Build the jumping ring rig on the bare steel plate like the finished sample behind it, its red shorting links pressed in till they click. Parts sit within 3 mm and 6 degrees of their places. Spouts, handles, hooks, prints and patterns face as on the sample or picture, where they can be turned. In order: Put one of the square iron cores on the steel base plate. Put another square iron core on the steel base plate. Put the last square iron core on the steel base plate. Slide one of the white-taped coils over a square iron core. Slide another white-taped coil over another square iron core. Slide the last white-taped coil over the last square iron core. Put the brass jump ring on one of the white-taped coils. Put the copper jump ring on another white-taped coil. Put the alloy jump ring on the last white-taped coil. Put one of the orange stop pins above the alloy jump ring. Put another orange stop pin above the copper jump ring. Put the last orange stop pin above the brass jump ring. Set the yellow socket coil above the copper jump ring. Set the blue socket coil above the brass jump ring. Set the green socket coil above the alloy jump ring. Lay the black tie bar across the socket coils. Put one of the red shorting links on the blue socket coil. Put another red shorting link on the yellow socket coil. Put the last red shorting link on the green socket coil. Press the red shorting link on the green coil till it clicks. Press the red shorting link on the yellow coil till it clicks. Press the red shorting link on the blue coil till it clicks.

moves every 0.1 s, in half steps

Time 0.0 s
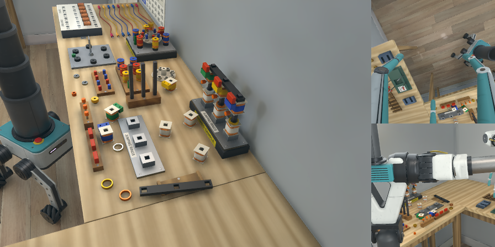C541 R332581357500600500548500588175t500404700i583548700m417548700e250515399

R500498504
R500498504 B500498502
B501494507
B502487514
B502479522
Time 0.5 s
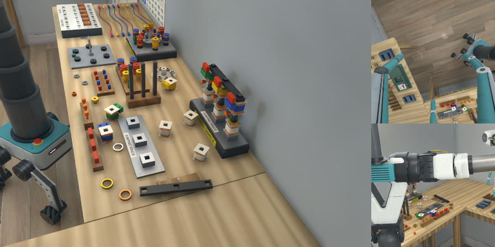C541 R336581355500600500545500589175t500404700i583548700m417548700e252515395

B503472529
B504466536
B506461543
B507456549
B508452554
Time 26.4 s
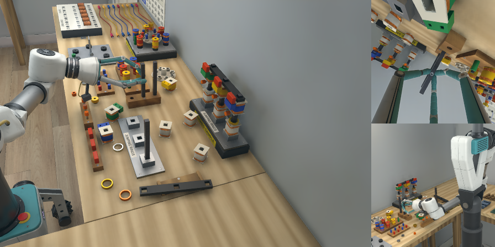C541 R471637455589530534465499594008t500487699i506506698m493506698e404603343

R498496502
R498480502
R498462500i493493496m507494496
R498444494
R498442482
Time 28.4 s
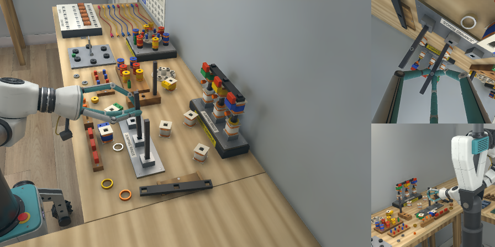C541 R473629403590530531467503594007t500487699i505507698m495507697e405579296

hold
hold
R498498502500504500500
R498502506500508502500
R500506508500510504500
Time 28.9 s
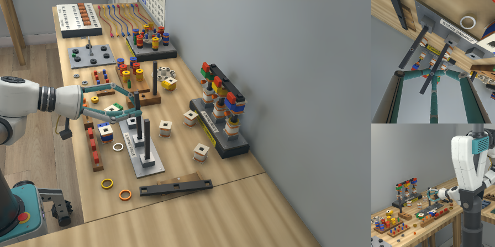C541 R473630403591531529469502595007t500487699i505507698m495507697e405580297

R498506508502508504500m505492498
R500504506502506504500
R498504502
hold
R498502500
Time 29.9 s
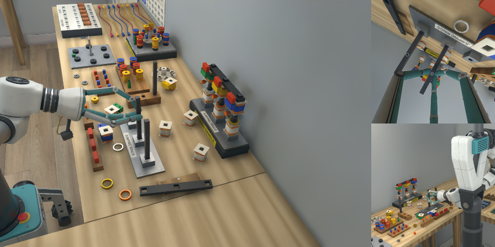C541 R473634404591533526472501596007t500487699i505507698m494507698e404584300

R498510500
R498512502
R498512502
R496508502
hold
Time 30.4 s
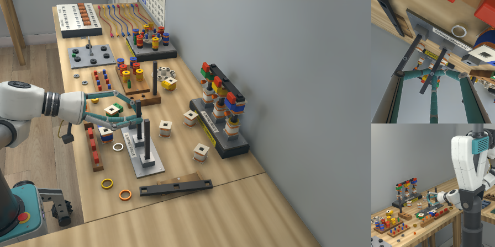C541 R473636404591533526472501596007t500487699i505507698m494507698e403585301

hold
R498498500
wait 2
Rt500506498i497496498m503496498
Rt500499500i500500501m501500500
Ri501500500m499500500
Rt500499500i501501500m498501500
Rt500499500i502501500m498501500
Rt500498500i503501500m497501500
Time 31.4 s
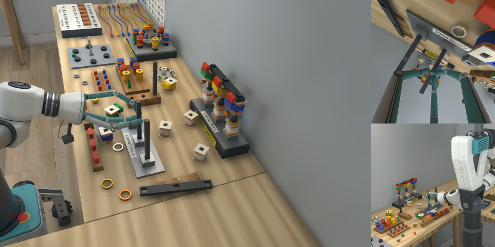C541 R473636404591533526472501596012t500484699i507508698m493508698e403585301

Rt500495500i507502501m494502501
Rt500497500i508502501m493501501
Ri506501501m494501501
Ri504500500
Ri502500500
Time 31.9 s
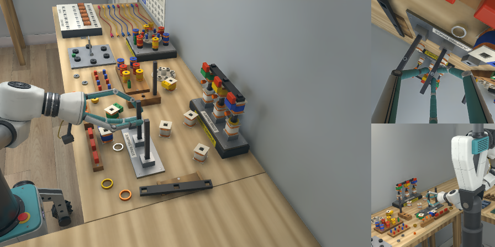C541 R473636404591533526472501596025t500481699i516510699m484510699e403585301

Rm499500500
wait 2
R478498494
R460498492
R452496516500498498500
R460490550500496498500
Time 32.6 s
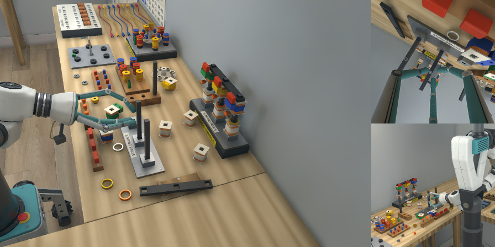C541 R468636404591532527472501596026t500481699i516510699m484510699e401585300

R482488592500494498500e502542560
R500488616e512550582
R514486630500496498500
R518486634500496500500
R520488634500496500500
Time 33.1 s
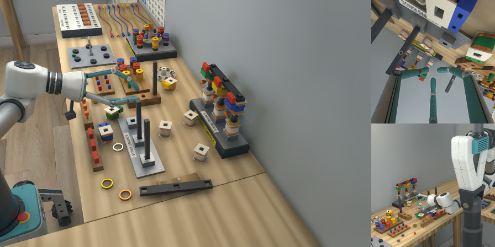C541 R469634429590532529469501595026t500481699i516510699m484510699e402596318

R518490634502494500500
R518504630e518528608
R516516620502494498500t500498500i502501500m498501500
R512532588500494500500
R506538554500494500500
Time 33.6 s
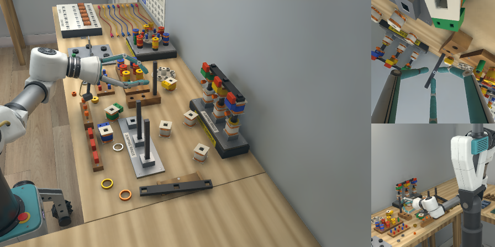C541 R473637454589531532466501594029t500479700i518511699m482511699e405603341

R502530522
hold
hold
hold
hold
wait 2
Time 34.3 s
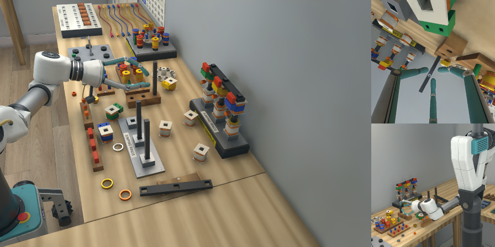C541 R473640456589531534464500593030t500479700i518511699m482511699e405603344

R514498506
R528498512
R538496516
R536498514
R522496510500498500500
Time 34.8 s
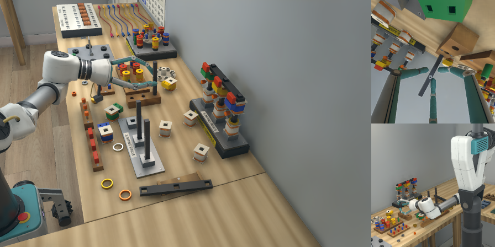C541 R479640458589531534464500593030t500479700i518511699m482511699e407602346

R510498504
hold
Rt500503500i498499500m501499500
Rt500505500i496498500m503498500
Rt500505500i496497500
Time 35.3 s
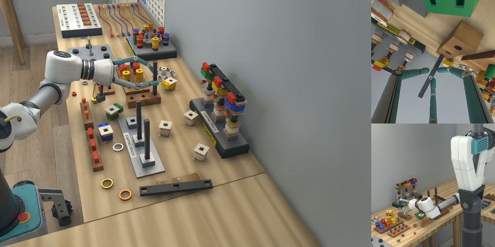C541 R480640459589531535464500593024t500483700i516510699m484510699e408602346

Rt500505500i496497500m503498500
Rt500505500i496497500m503498500
Rt500505500i496498500m503498500
Rt500499500i496497500m504498501
Rt500499499i495496499m499500500
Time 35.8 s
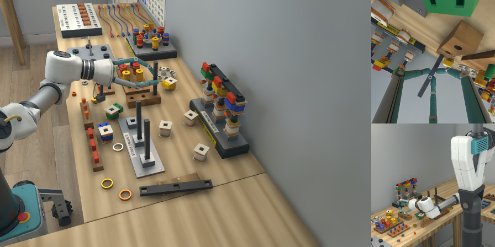C541 R480640459589531535464500593016t500485700i511508700m488508700e408602346

Ri495496499
Ri495496500
hold
Rt500501500i495496499
Ri497497499m501500500
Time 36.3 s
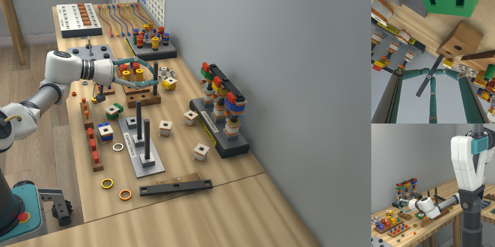C541 R480640459589531535464500593015t500483700i507506700m486508699e408602346

Rt500505498i493494496m506496498
Rt500510497i488492494m511493496
Rt500511496i488491494m511494496
hold
Rt500510497i492491496m505496498
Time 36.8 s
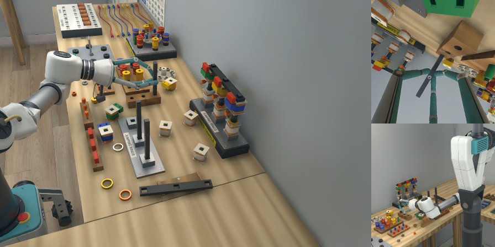C541 R480640459589531535464500593007t500485699i502505698m492505697e408602346

Rm505495498
Ri492490496
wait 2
R496478502
R496460500
R496444496
R492444486i493489496e510490478
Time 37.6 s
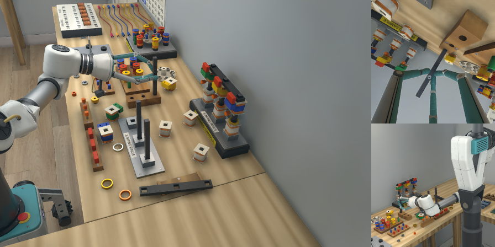C541 R480634458589531535463500593007t500485699i502505699m492505698e408602345

R478458454500502498500e504488452
R464474420498502498500
R454490392
R450494382496502498500
R450494380i494489496m504495498
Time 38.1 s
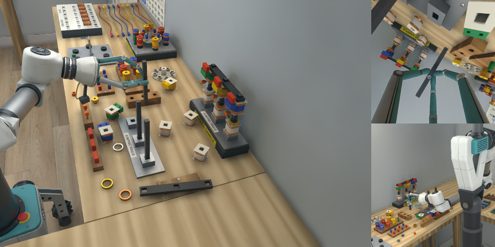C541 R472630439589531533464502593007t500485699i502505699m492505697e406598329

R450496386496504498500
R458502406
R468510432e488476444
R482510464498502498500
hold
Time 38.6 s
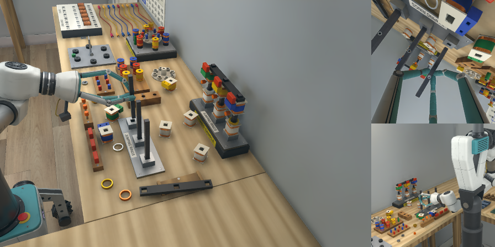C541 R466631423590531531466504594007t500485699i503504699m492504697e402593313

R496500498
hold
hold
hold
Ri494488496m503495499
hold
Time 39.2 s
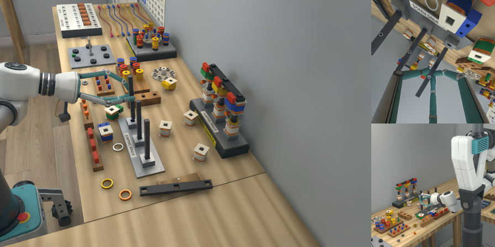C541 R466632423590531531466504594007t500485699i503504699m492504698e402593313

hold
R496500502
R496504502500500498500
R496508504
R496510504500500496500
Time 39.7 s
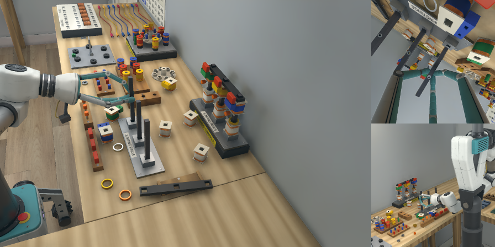C541 R466633423590530531466504594007t500484699i503504699m492504698e402593313

R496508506
R496506504i495488496m502496498
R496506502
R498506500
R498506500
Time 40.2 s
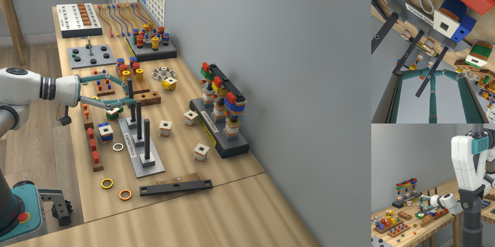C541 R465635423591529531466505594007t500484699i502504699m491504698e401594314

R498508500
R498498502
hold
Rt500511496i497489497m504496498
R498496500
hold
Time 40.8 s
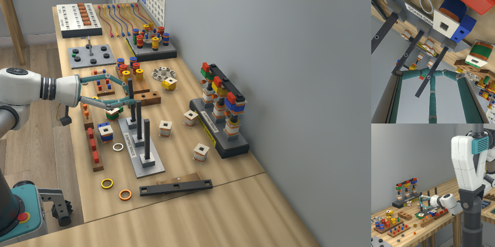C541 R465635423590529531466505594007t500484699i502504699m491504697e401594314

hold
R498488502
R496480502
R498478502m502496499
hold
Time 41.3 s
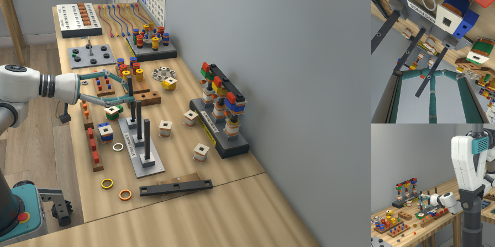C541 R465632423590529531466505594007t500484699i502504699m491504697e401594314

hold
hold
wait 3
R496498500498498500500
R496502502496496504500
R496506502494496504500
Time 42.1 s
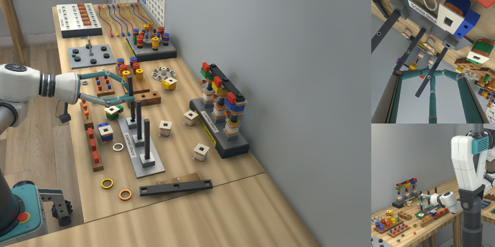C541 R465633423590531532465506594007t500484699i502504699m491504697e402594313

R496506502
R496506500
R496504500
R498506500
R498508502
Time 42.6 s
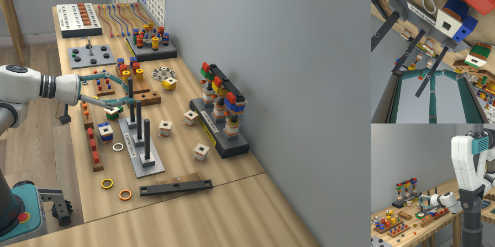C541 R465635423589532532464507593007t500484699i502504699m491504697e402593313

R498510502
R496510502
R496510500
R498510500
R498510500
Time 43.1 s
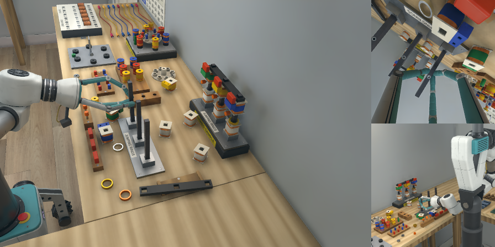C541 R465637423589532532464507593007t500484699i502504699m491504697e401594314

R498512502
hold
R498504500
R498500500
hold
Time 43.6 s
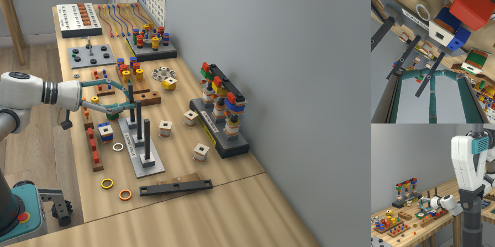C541 R465639423589532532464507593007t500484699i502504699m491504697e401594314

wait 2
Rt500506498i498495498m501498499
Rt500500501i499500500m500500501
Rt500499500i501500500m499500500
Rt500499500i502500500m498501500
Rt500498499i502501499m498501499
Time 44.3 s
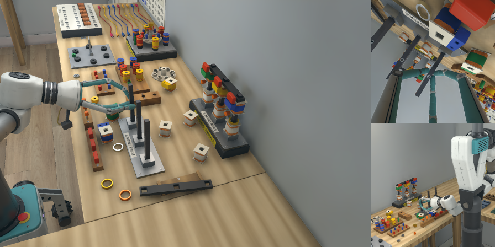C541 R465639424589532532464507593011t500482699i504505699m490505698e401594314

Rt500498500i503501500m497501500
Rt500497500i504501500m497501500
Rt500499500
Rt500501500i504502501m498502501
Rt500502500i508504501m498502501
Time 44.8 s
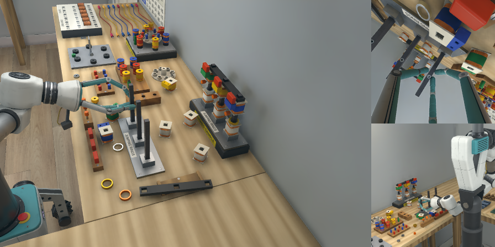C541 R465639424589532532464507593019t500480699i509507699m486507698e401594314

Ri508503500m497503501
Ri506502500m498502501
hold
hold
hold
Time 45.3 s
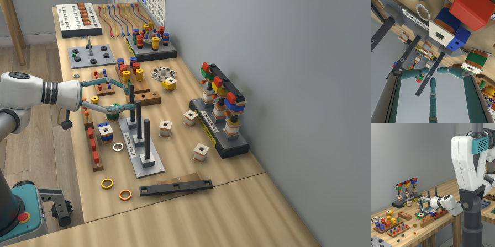C541 R465639424589532532464507593025t500481699i516510699m484509699e401594314

hold
Rm499500500
R494498500
R478494494
R464482488
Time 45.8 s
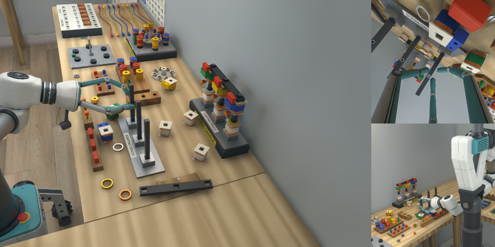C541 R464639423589532532464507593026t500481699i516510699m483509699e401594314

R466446488e500486474
R482406494500500500500
R496376502
R504364504
R510360502e528480492
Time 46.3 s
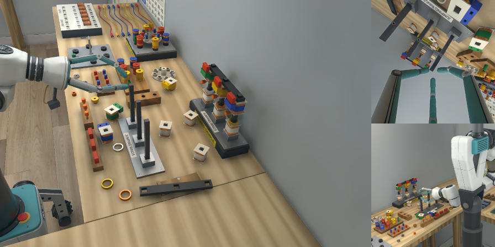C541 R461618422589533532464506593026t500481699i516510699m483509699e402592310

R520366498e536478494
R530390496500500502500
R536418494500502508500
R532446496502504520500
R528462498502506532500
